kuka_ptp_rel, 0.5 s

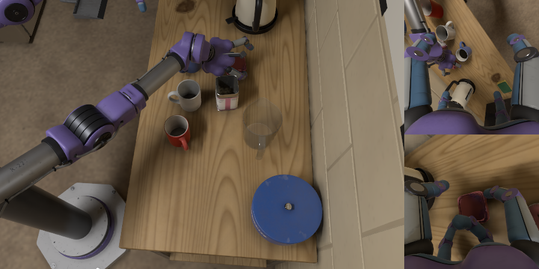R joints 62 -11 23 -3 -58 -142, 930 -134 21, 61 -7 -79, -78 9 -61, 34, tips 0 -80 179, 52 0 182, 0 -26 114, -53 0 183. L joints 80 -7 40 92 -164 51, 765 99 323, -1 -29 -96, -79 59 -17, 195, tips 0 110 179, 110 0 179, 0 -110 179, -110 0 179. Camera 414 -681 1095, 21 34 -92, 79 -61 -5

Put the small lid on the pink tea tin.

R: PTP_REL {A1 -4.64, A2 -0.65, A3 20.26, A4 7.86, A5 -18.24, A6 0.34}
L: PTP_REL {A1 -0.02, A2 -0.01, A3 0.06, A4 0.09, A5 -0.10, A6 0.10}
